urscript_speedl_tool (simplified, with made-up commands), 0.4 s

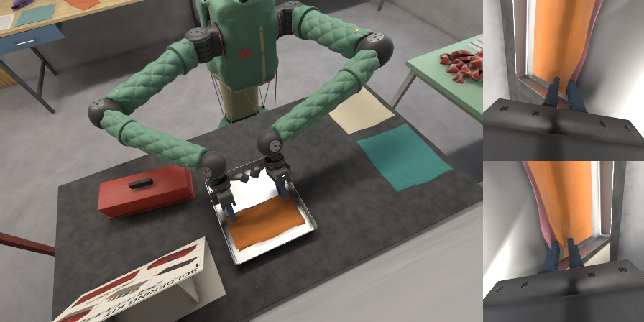R -90 772 261, 22 82 -53, 31 -57 -76, 17. L 92 772 337, 21 82 -53, -31 57 76, 17. Base. Camera 805, -6 84 53, 100 8 0

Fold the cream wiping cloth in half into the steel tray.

right: speedl(in_tool([-0.001, 0.001, -0.028, 0.00, 0.00, 0.00]), a=5)
right: rq_move(215)
left: speedl(in_tool([0.001, 0.001, -0.028, 0.00, 0.00, 0.00]), a=5)
left: rq_move(215)
set_base([0.000, 0.000, 0.000])
